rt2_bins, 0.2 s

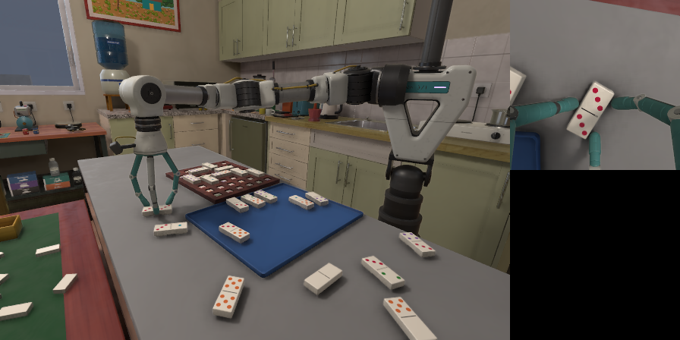R 641 -554 23, -1 0 -100, -66 -75 0, 48, tips 0 -30 200, 26 15 199, -26 15 200. Base. Camera 1035 11 330, -80 -52 -30, -55 84 2

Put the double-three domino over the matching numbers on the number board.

0 128 128 128 128 128 128 185 128 128 128 128 128 128 128 128 128 128 128 128
